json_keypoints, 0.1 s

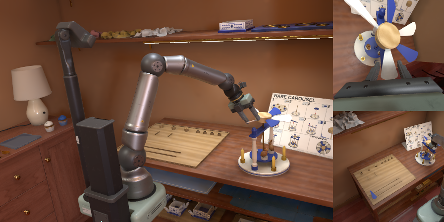R 507 -355 1053, 25 -45 -86, -15 -89 43, 50. Camera -850 -786 1594, 79 53 -32, 52 -85 -10
{"arm": {"points": [477.2, -301.0, 1155.8, 512.7, -324.1, 1038.2, 502.2, -386.3, 1067.9]}}

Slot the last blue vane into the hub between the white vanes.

{"arm": {"points": [476.1, -300.1, 1161.3, 511.4, -323.2, 1043.7, 500.9, -385.5, 1073.5]}}
